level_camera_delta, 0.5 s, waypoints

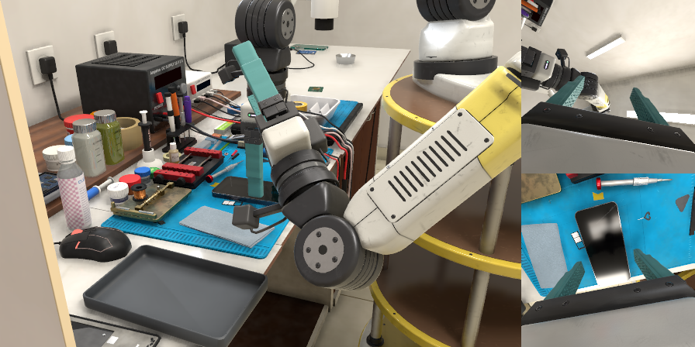R 6 366 798, 0 100 0, 38 0 93, 95. L -13 155 644, -35 -53 78, -16 -78 -60, 89. Camera 1186, -1 41 91, 100 2 0

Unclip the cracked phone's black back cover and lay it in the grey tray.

R502517499500499500500 L500500500500500500500
